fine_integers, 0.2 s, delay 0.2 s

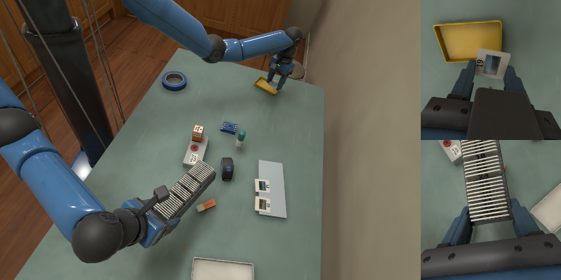R 590 171 169, -30 53 -79, 87 49 0, 62. L 140 808 66, 0 0 -100, 96 28 0, 49. Base. Camera 822 127 773, -53 31 -79, 38 92 11
59012,17050,16916,-12822,-21889,-4328,6151,14040,80840,6566,18851,25118,-15,4910,0,0,0

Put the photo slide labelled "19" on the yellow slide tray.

59018,17029,16980,-12794,-21843,-4360,5173,9654,81285,5111,15635,27182,-24,4358,-4,5,-2
